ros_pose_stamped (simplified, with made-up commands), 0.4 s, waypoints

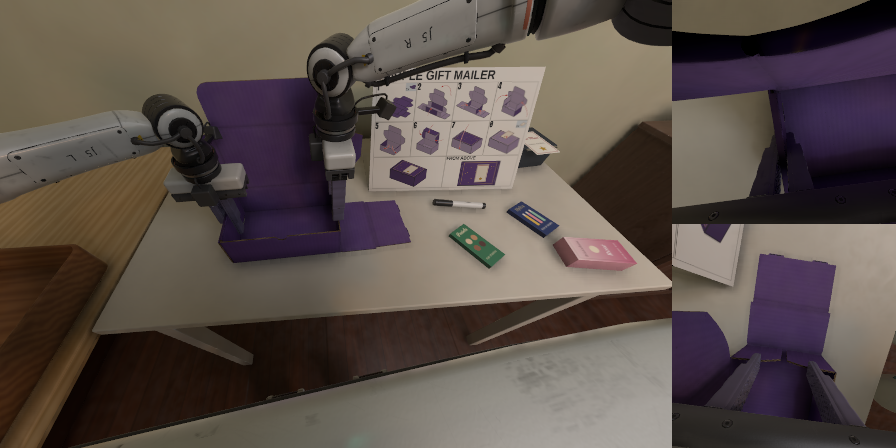R 487 -80 872, 1 0 -100, -100 7 -1, 70. L 505 159 811, 1 0 -100, -7 -100 0, 8. Base. Camera 141 -14 1234, 61 -12 -78, -19 -98 0
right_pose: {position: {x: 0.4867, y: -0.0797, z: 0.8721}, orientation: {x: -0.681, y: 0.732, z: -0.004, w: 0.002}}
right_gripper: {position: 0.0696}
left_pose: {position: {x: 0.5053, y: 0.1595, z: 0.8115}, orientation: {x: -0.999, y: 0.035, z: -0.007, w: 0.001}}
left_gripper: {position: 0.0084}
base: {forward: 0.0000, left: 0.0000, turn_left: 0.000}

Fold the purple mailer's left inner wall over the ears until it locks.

right_pose: {position: {x: 0.4861, y: -0.0815, z: 0.8601}, orientation: {x: -0.682, y: 0.731, z: -0.003, w: -0.003}}
right_gripper: {position: 0.0708}
left_pose: {position: {x: 0.5056, y: 0.1593, z: 0.8035}, orientation: {x: -0.999, y: 0.034, z: 0.001, w: 0.001}}
left_gripper: {position: 0.0216}
